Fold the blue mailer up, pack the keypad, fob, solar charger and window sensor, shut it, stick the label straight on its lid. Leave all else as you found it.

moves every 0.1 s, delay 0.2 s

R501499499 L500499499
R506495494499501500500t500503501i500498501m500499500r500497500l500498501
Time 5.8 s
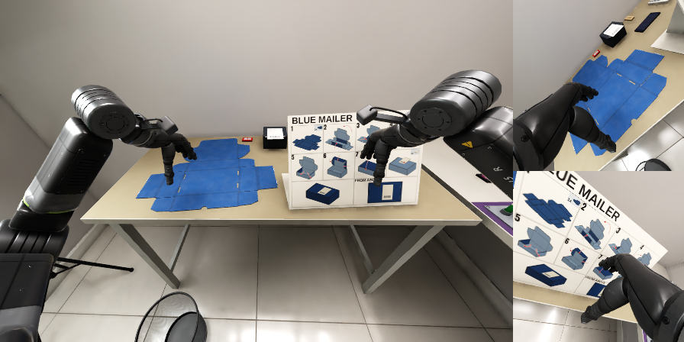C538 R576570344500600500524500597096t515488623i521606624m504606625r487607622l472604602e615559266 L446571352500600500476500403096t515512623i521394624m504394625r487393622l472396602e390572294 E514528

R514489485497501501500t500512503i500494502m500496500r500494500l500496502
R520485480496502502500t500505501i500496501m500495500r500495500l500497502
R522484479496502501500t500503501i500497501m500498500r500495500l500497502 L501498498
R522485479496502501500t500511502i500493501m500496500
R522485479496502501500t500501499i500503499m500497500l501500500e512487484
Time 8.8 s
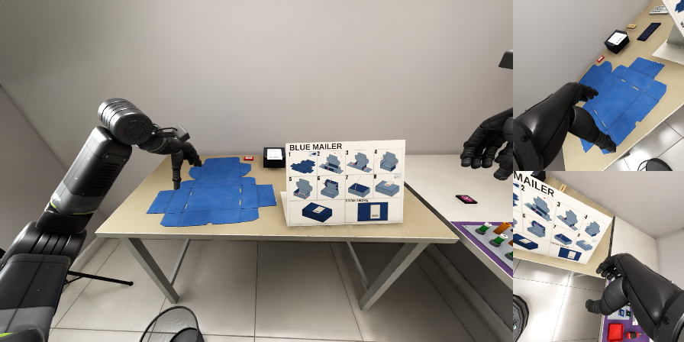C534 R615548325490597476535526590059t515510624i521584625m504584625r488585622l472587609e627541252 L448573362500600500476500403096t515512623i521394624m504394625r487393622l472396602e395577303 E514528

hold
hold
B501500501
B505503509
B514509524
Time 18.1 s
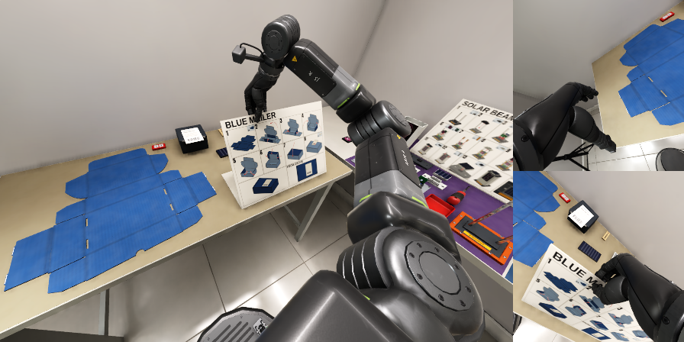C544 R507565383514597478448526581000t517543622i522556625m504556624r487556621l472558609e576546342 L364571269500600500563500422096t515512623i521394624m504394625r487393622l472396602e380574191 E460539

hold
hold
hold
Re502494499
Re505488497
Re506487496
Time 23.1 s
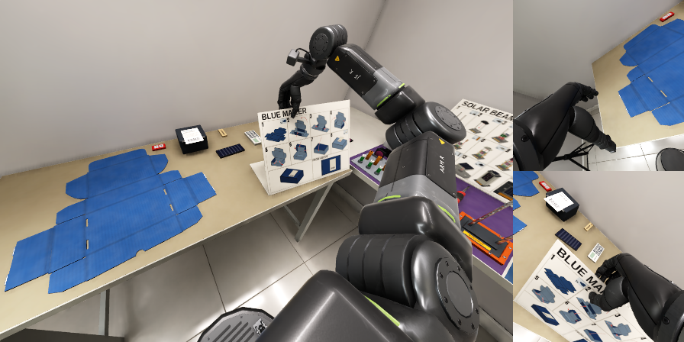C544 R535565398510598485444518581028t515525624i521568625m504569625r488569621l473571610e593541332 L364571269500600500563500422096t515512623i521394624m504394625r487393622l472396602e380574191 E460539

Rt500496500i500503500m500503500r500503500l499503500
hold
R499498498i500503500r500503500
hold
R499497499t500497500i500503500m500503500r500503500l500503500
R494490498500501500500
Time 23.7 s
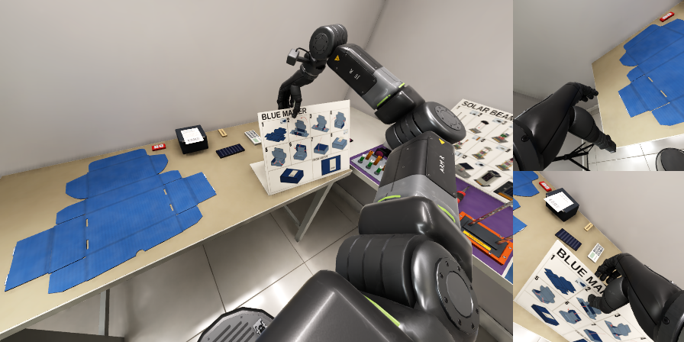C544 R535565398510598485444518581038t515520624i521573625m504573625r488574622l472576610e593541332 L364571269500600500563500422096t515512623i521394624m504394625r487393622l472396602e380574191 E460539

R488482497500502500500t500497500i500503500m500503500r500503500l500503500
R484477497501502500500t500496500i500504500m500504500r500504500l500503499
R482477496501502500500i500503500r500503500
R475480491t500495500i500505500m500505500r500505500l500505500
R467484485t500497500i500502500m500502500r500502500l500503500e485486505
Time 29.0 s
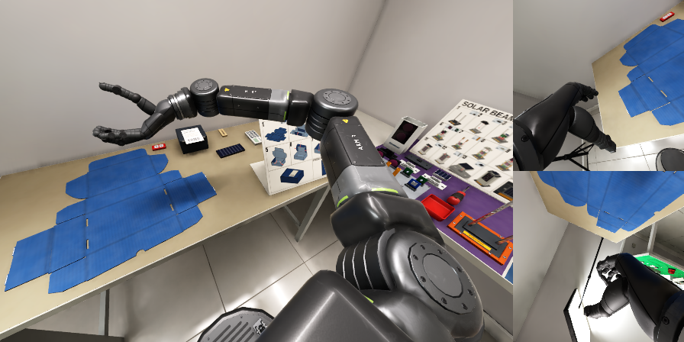C544 R421545347412455484467582453080t515499624i521594625m504594625r487594622l473592608e548543348 L364571269500600500563500422096t515512623i521394624m504394625r487393622l472396602e380574191 E460539

R493540538431525490500
R494546531432527490500
R493546521439527489500
R493541510449525489500
R495535502457524489500
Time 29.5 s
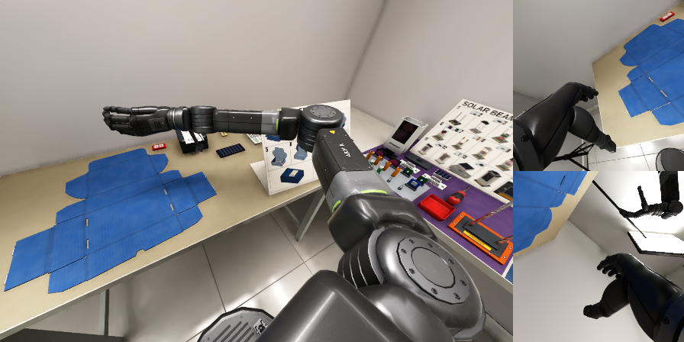C544 R415565372421507561438496421080t515499624i521594625m504594625r487594622l473592608e544552348 L364571269500600500563500422096t515512623i521394624m504394625r487393622l472396602e380574191 E460539

R499532498462524489500e481504498
R505530497465524490500e484502498
R512528499468525491500e489502498
R521527503470526491500e494502499
R527526505472526491500e498501500
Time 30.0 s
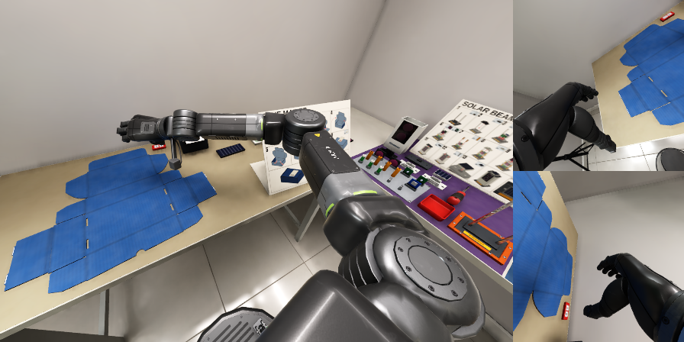C544 R415586374455568559411466471080t515499624i521594625m504594625r487594622l473592608e535554348 L364571269500600500563500422096t515512623i521394624m504394625r487393622l472396602e380574191 E460539

R531524505474526491500e502501500
R532521505477526492500e502501501
R532518504480525492500e503500501
R531516502482522492500
R528511501485520494500
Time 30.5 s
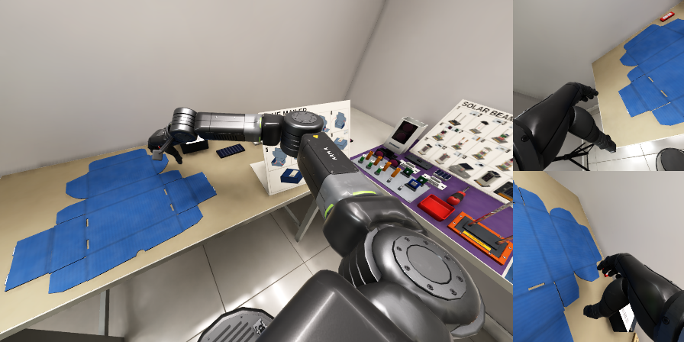C544 R430603375493597522409484538080t515499624i521594625m504594625r487594622l473592608e535555348 L364571269500600500563500422096t515512623i521394624m504394625r487393622l472396602e380574191 E460539

R523509500488517495500
R519507499490514495500
R515505499493510496500
R511503499495507497500
R507501499497504498500
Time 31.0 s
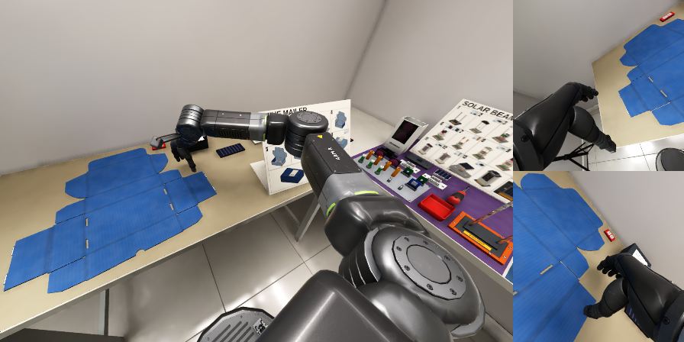C544 R444610374507600495428508568080t515499624i521594625m504594625r487594622l473592608e537556348 L364571269500600500563500422096t515512623i521394624m504394625r487393622l472396602e380574191 E460539

hold
hold
hold
E507501
E528504
R501499499 E560509
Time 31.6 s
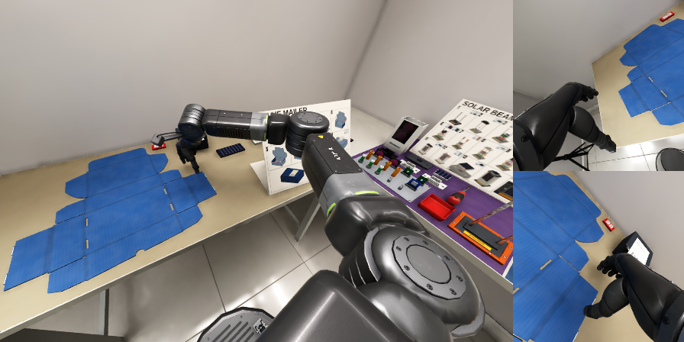C544 R448611373509599490433514573080t515499624i521594625m504594625r487594622l473592608e538556348 L364571269500600500563500422096t515512623i521394624m504394625r487393622l472396602e380574191 E460539

E593515
E616519
E624520
E615519
E591515
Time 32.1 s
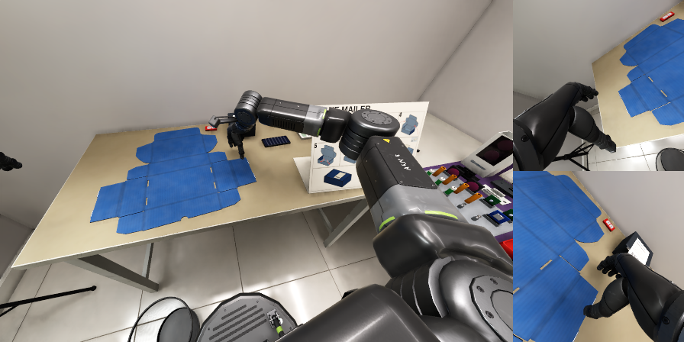C548 R498610384506599487461514591080t515499624i521594625m504594625r487594622l473592608e575555330 L385569313500600500533500406096t515512623i521394624m504394625r487393622l472396602e373572234 E480543

E556509
hold
hold
hold
hold
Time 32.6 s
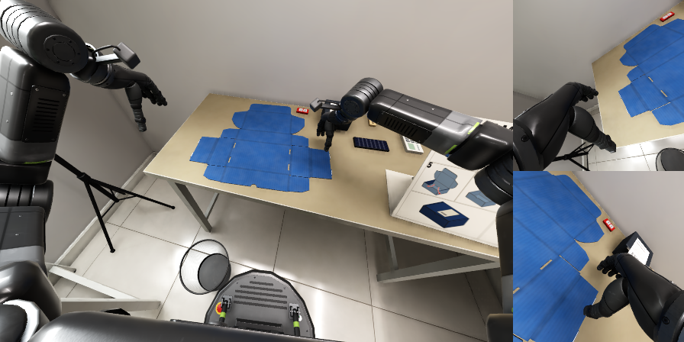C553 R563609372499599486504514599080t515499624i521594625m504594625r487594622l473592608e609554290 L430568356500600500490500400096t515512623i521394624m504394625r487393622l472396602e386571290 E506547

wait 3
Li499500500m500507500r500502500
Li497500500m500533494r500520501l501508504
Li495500500m501555473r501551487l503537506
Li495500500m502551457r502562458l507561486
Lm502528461r502542447l506553460
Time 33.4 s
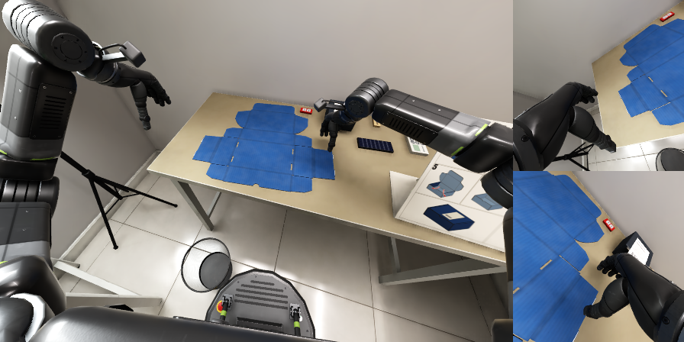C553 R566609371499599486506514599080t515499624i521594625m504594625r487594622l473592608e610553288 L432568358500600500488500401092t515512623i519394624m504416623r487406623l472401605e387571292 E507547

Lr502515462l505527456
Lm500503492l501504474
Lm500500494l500500491
Lr500500498
Ri499501500m500498500 Lr500500498l500500498
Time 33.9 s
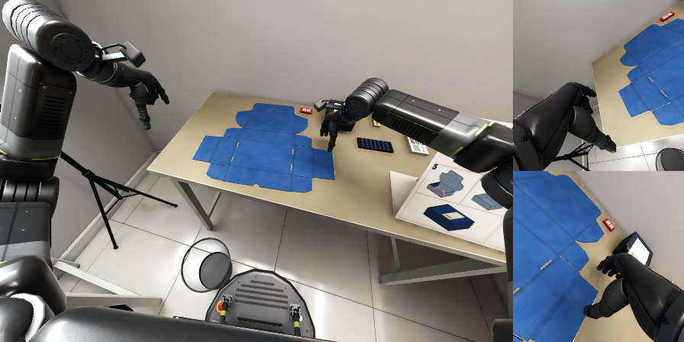C553 R566609371499599486506514599080t515499624i521594625m504594625r487594622l473592608e610553288 L432568358500600500488500401072t515512623i515395624m506457579r490460570l479462565e387571292 E507547

Rt501497500i498504500m500486497r500492500l499501500 Lr500500498l500500498
Rt500493500i496508500m500464482r500470491l502481502 Lr500500498
Rt500490500i495509499m502454460r502448464l506454488 Ll500500498
Rt500492499i496506498m502467456r503457449l507448462
Ri498503499m502486469r502479457l503470451
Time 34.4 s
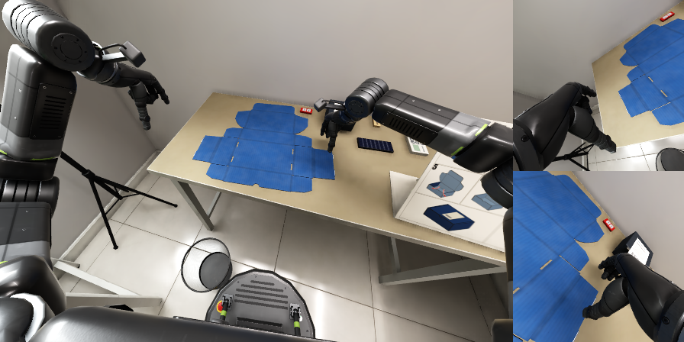C553 R566609371499599486506514599075t515494624i518601625m504567614r487573617l474580611e610553288 L432568358500600500488500401072t515512623i515395624m506456574r490460567l479461561e387571292 E507547

Rl501493466
Rr500500494l500502488
Rm500500499r500500498l501500498
Rt500502501i500498501m500500499l500501498 L501499500t500497501i500502501
R501501499t500505502i500494502r500500499l500501497 L504505505500501500500
R501502500t500501500i500499500l500501498 L508513511499502500500t500498501i500505502
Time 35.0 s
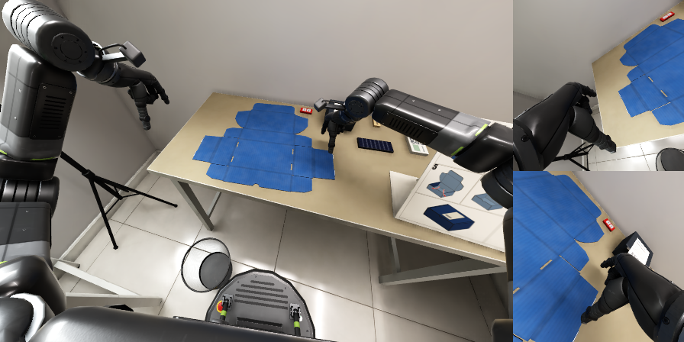C553 R566609371499599486506514599072t515488623i515606624m506543575r490540567l479538562e610553288 L432568358500600500488500401072t515512623i515395624m506456574r490460566l479461560e387571292 E507547

R501504500t500504501i500497501 L510517514498503501500t500497501i500502501
R500504500t500513503i500488503m500500498r500501498l500500498 L510516515498503501500t500486503i500513503m500500498r500499498l500499498
R500503499t500504501i500498500m500501500r500501500l501500500 L510516514499503500500t500495500i500504500m500501500r499500500l500499500
R500503499t500509501i500494501m500500499r500500499l500500499 L510516514499503500500t500490502i500508502m500500499r500500499l500500499
R501504499t500494498i500507498m500500501r500500501l500500501 L510516514499502501500t500505499i500491498m500500501r500500501l501500501
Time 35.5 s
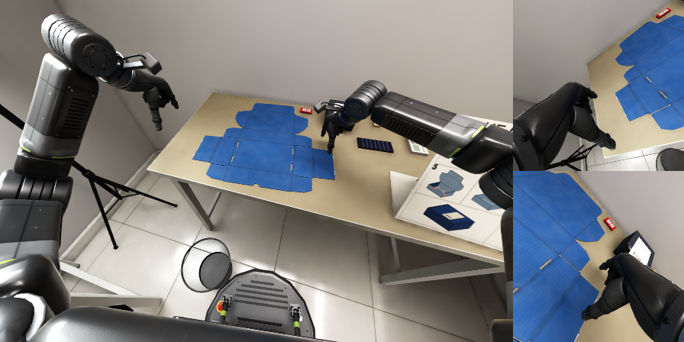C553 R566610371499599486506514599065t515492624i516600626m506543574r490540566l479539559e610554288 L436574363499600497485497401066t515508624i515399625m506456574r490460566l479461560e391574295 E507547

R501504500t500499499i500500499 L510516515499502501500t500500499i500497498
R500503500t500500499 L510516515499503500500t500502498i500501498
R500503500i500497500 L509516514499503500500t500498499i500507498
R500503500t500503500i500496500 L509517514499502501500t500497499i500502499
R501503499t500504500 L510517514499502501500t500495500i500505495
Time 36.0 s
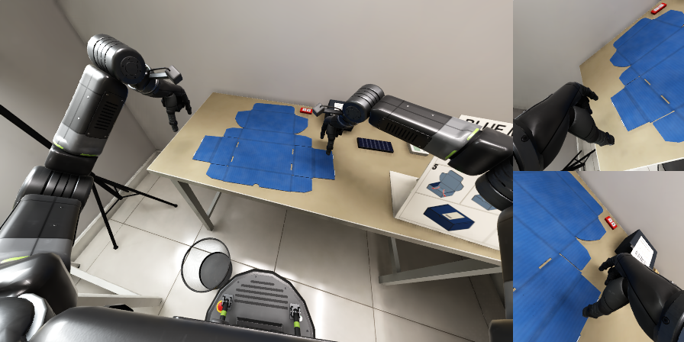C553 R566613372499599486505514599057t515498625i516595626m506544574r490540566l478539559e610556289 L441585372499600494479494402055t515501625i515406626m506456574r490460566l479461560e397577299 E507547

R501503499i500497500 L510516514499503500500t500495498i500504494
R501504500t500503499i499497497 L509515514499503500500t500494494i500505492
R500504500t500503496i500497496 L509515515499503500500t500495493i500503494
R500503499t500504494i500495493 L510516515499503501500t499497494i500504493
R500503499t500504493i500496492 L510516514499502501500t500495491i500504494
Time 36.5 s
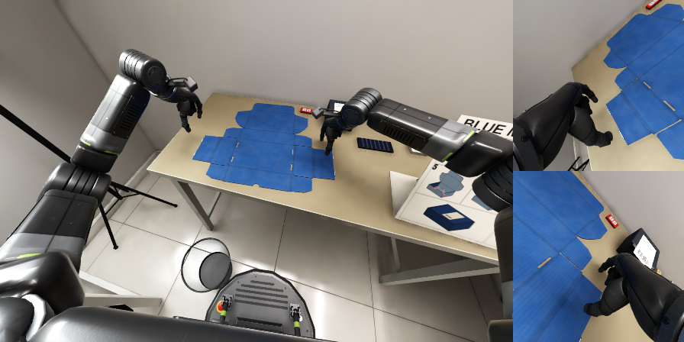C553 R566615372499599486506514599049t515503625i515590625m506544574r490540566l478539559e609557289 L446594380498600491474491404044t516494622i515415619m506456574r490460566l479461560e403579303 E507547

R500504500t500503494i500496492 L510516514499502500500t500492496i500505499l500500499
R500504500t500506492i500496494 L509516514499503500500t500484496i501512498m500500497r500500498l500500498
R500503500t500510497i501492499m500500498r500500498l501500499 L509517515499503500500t500497495i500503496m500500501r500500501l500501500
R500503500t500502497i500499498m500500501r500499500l501500500 L508519513499502501500t500501494i500500495m500500501r500500501l500500501
R500503499t500503494i500497494m500500501r500500501 L507523511499501501500t501504495i500497497l500500501
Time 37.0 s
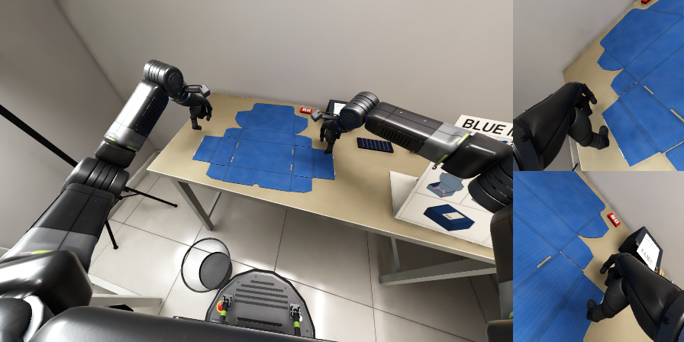C553 R566618372499599486506514599038t516510615i515582614m506544574r490540566l478539559e609558289 L451604389496599488469488406028t515483613i516423612m506456573r490460565l479461559e411580307 E507547

R500503499m500500501r500500501l500500501 L504530508500501500500t500501499i500500499
R500503499i500497496 L502534506t501499499i500500499
Ri500500499 L501523503i500499500
Rt501506499i501495499m500500497r500500497l500500498 Li500499500
R500499499t501501499i500499500m499500500r500500499l501500500
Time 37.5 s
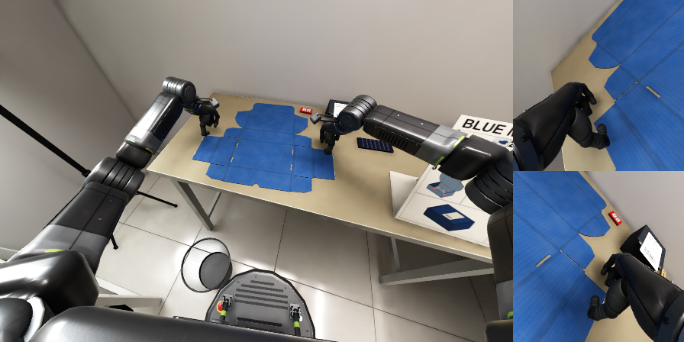C553 R566620372499599486506514599029t515516607i516577607m506544574r490540566l479539560e609559289 L454618395495599486467486407027t516483607i516425607m506456574r490460566l479461560e418583308 E507547

Rt500502499i500497500m499500500
Rt500498500i500502501m500500502r500500502l500500501
Rr500500501
hold
L499498498
hold
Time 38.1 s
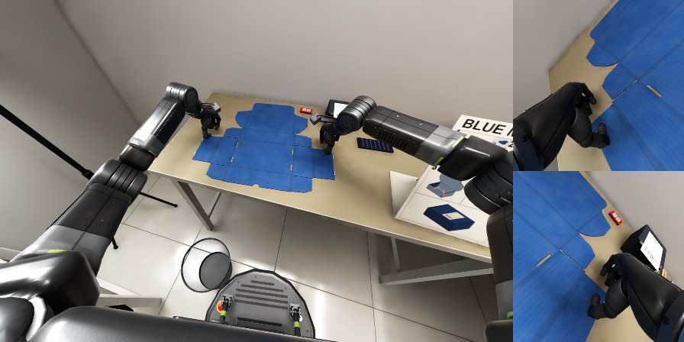C553 R566621372499599486506514599027t516518606i517576608m506544575r490540566l479539560e608559289 L454621395495599487467486407027t517482606i516424607m506456574r490460566l479461560e418584308 E507547

L500498498
hold
hold
R500502499e498498501 L500502498
R500506498 L500506497
R499508498 L499508497
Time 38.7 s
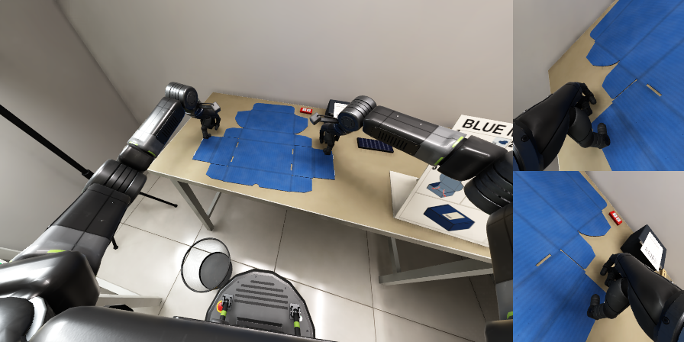C553 R566621372499599486506514599027t516518606i517576608m506544575r490540566l479539560e608559289 L454620395495599487467486407027t517482606i516424607m506456574r490460566l479461560e418584308 E507547

R500509497 L499509497500499500500
R500507498 L500507497
R500507498 L500506497
L500504497
hold
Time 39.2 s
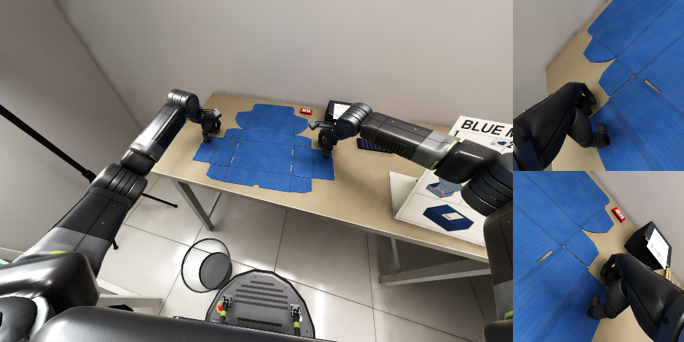C553 R566625372499599486506514599027t516518606i517576608m506544575r490540566l479539560e608561289 L454625394496599487468486406027t517482606i516424607m506456574r490460566l479461560e418587307 E507547

Li500501501
Ri499501501 L500501499
L500501498
R498502494499502500500 L498500494499503500500i500501501
R497502489500505500500 L497500490499506500500
R496502486500507500500 L496500488500507501500i500501501
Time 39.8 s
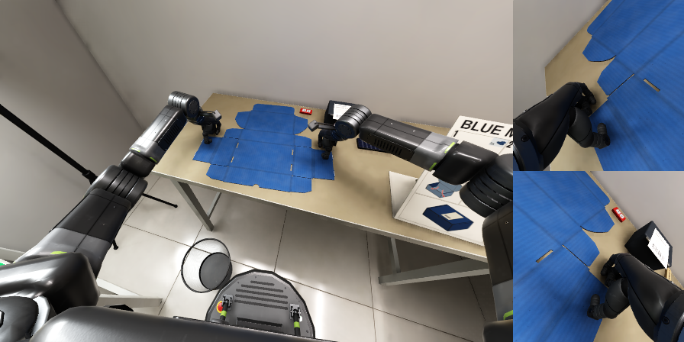C553 R566626372499599487506513599027t516518606i516576607m506544575r490540566l479539560e608562289 L454626394496599487468487406027t517482606i516424607m506456574r490460566l479461560e417587307 E507547

R496502485499507499500 L496499487500507501500
R496502479 L497499483
R497502473i500498501 L498500480
R497502469e513498489 L498500478
R496502468 L498500477
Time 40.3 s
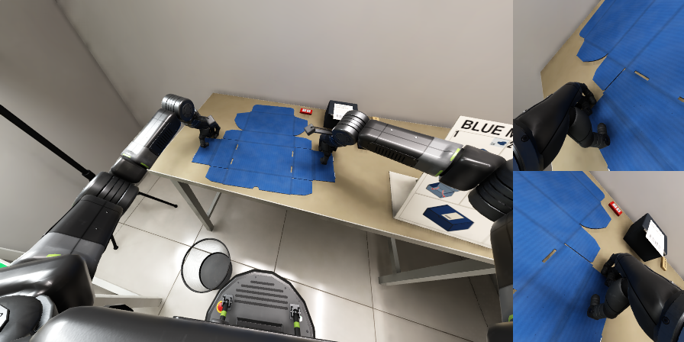C553 R564626365498599488515512598028t516518606i516578607m506544575r490540566l479539560e611562287 L452626387494599488459487410027t517482606i516424608m506456574r490460566l479461560e412589303 E507547

R495502469i500497501 L497500478
R495502469 L496500479
R495502469 L496500479
R494502469 L495500479
R493502470 L494500479i500501500
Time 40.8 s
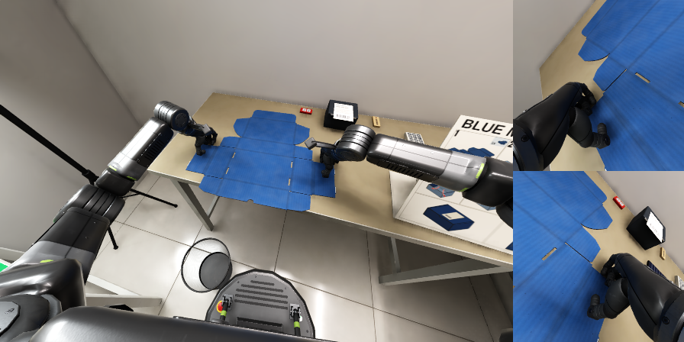C553 R561626350498599488515512598027t516518606i516576608m506544575r490540566l479539560e617561280 L451625376494599488459487410027t517482606i516424608m506456574r490460566l479461560e404592296 E507547

R493502470e506499493 L494500479
R492502470e505499494 L495500480e486498488
R492502471e504501494 L495500482
R493503474e503502495 L495500484i500501500
R495503479i500498500 L496500487
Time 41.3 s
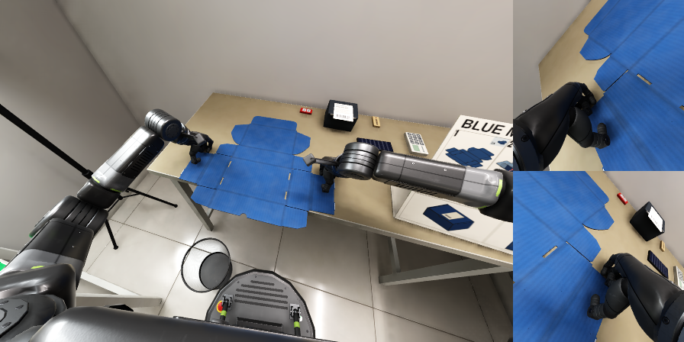C553 R557626335498599488515512598027t516518606i516576608m506544575r490540566l479539560e621561276 L448626366494599488459487410027t517482606i516424608m506456574r490460566l479461560e397593289 E507547

R497502487 L498500492
R499502493498500500500
hold
hold
R501481502 L501480502i500501500
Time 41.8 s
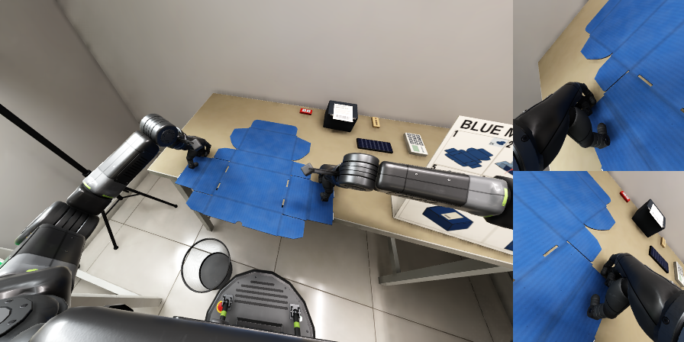C552 R556626329498599487515513598027t516518606i516576607m506544575r490540566l479539560e622562275 L447626362494599488459486410027t517482606i516424608m506456574r490460566l479461560e393593285 E507547

R502464506499499500500i500499501 L501463505
R502470506i500501500 L501469505
R501490502 L501489501i500499500
R500498500
hold
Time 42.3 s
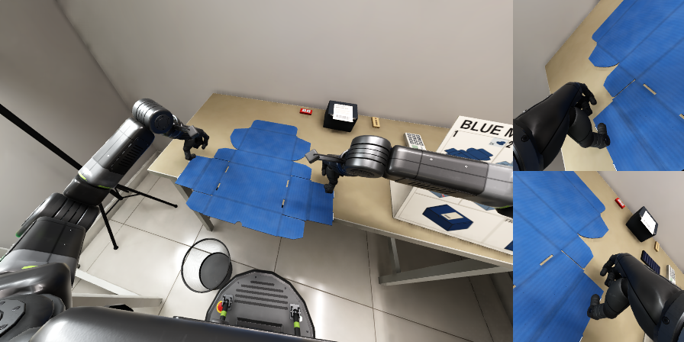C552 R556616331498599486515514598027t516518606i516575608m506544575r490540566l479539560e623557275 L447616363494599488459486410026t517482606i516425607m506456574r490460566l479461560e394589289 E507547

L500499499
Lt512493503i500492504m500500505r500500501
Lt537475502i501473509m499489532r500502514l500501506
Lt549455491i505448499m497446551r496477546l496492529
Lt539441476i506448488m498403529r492426548l487459544
Lt509439467i508467487m500403494r492396513l480423522
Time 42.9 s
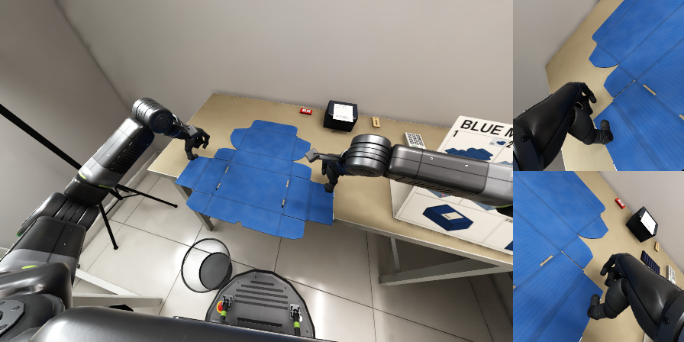C553 R556616331498599486515514598027t516518606i516575608m506544575r490540566l479539560e623557275 L447616363494599488459486410025t531475610i516414613m506456585r490461570l479461561e394589289 E507547

Lt493457472i507485490r496419485l482430499
Lt485476485i504494495m501481484l495456481
Lt489490494i502495495r500491491l500486489
Lt493496500m500498497l502494495
Rt501499504i500504506m500500504r500500501 Lt496499501l501497497
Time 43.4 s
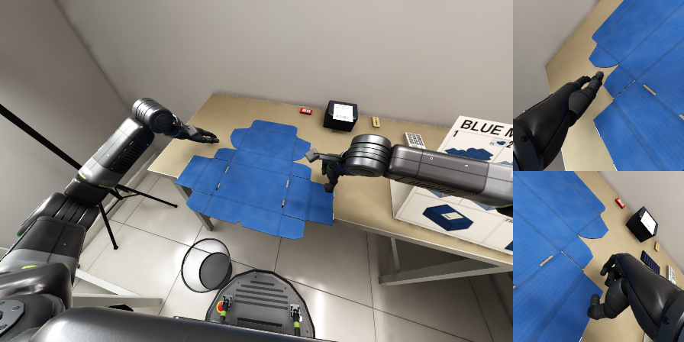C553 R556616331498599486515514598027t516518606i516575608m506544575r490540566l479539560e623557275 L447616363494599487459486410032t565402576i526361601m504349605r482360602l459387594e394589289 E507547

Rt502491512i500513514m499501520r500498512l501499504 Lm500499499
Rt500481517i502523516m498522542r498512541l501500525
Rt496474512i504524509m498555544r497546553l497523546
Rt498479504i505515502m499554528r497564540l492558539
Rt499490499m500536508r499554514l492562517
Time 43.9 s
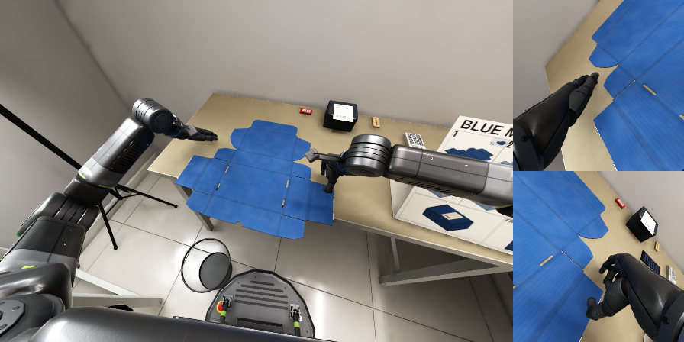C553 R556616331498599486515514598044t518509619i516590622m505546597r490538583l480537567e623557275 L447616363494599488459486410030t555396574i527357597m505346602r482355597l460377585e394589289 E507547

Rt501496499m500518500r501523500l497538498
Rr500510498l500514495
Rl500506497
R501498500t500502501i500498501m500498500r500501500l500502499 L502500497501501499500
R502497501501498502500r500498500 L509503489503507497500
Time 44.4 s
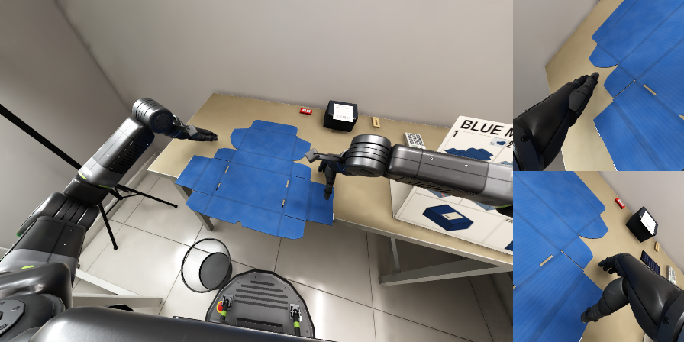C553 R556616331498599486515514598096t515488623i521606624m504605626r488603622l472600605e623557275 L447616363494599488459486410030t556396574i527357597m505346602r482355597l460377585e394589289 E507547

R504495501502496503500t500505501i500497501m500497500r500496500l500498501 L515506482505512496500
R505495501502496503500t500502501i500497501m500499500r500496500l500498501 L518508480506514495500
R505495502502496503500t500512503i500491502m500495500r500494500l500496502 L518508481507514495500
R504495502501496504500t500504500i500497500m500497500r500497500l500501499 L518508483507514495500
R504495502501496504500t500504500i500497500m500495500r500495500l500498501 L518508484506514495500
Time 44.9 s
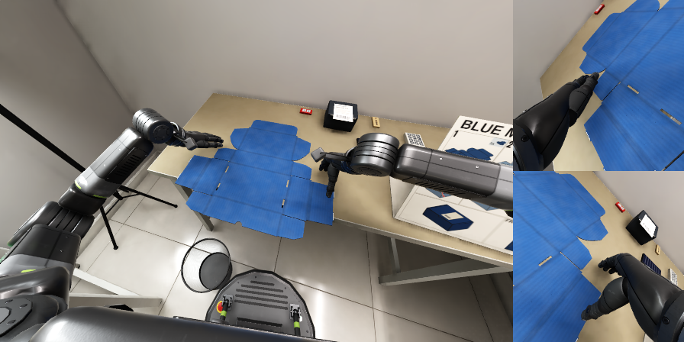C552 R557615332496599488510512599096t515492624i521602625m504603625r487602622l472601604e625557272 L453618358498600495445494417030t556396574i527357597m505346602r482355597l460377585e391592284 E507547

R504495502502496503500i500499499m500495500r500496500 L519508484506514495500
R504495502502497503500t499502499i500497499r500495500l500494503 L521508482507513495500
R503495502502497503500t499503500m500495500r500495500 L523508475508510495500
R503495502502496503500t500504500i500496500m500495500r500495500l500494503 L525508469508507496500
R504495502501496504500t500504500i500494500m500495500r500495500l501495502 L526508466508506496500
